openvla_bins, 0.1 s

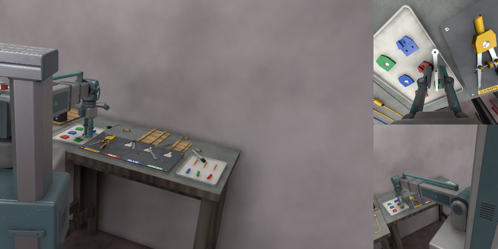R -473 41 1539, -13 94 31, 71 30 -63, 19. Base. Camera 607, 13 -94 -31

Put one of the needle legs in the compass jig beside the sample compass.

128 128 128 128 128 128 23 128 128 128
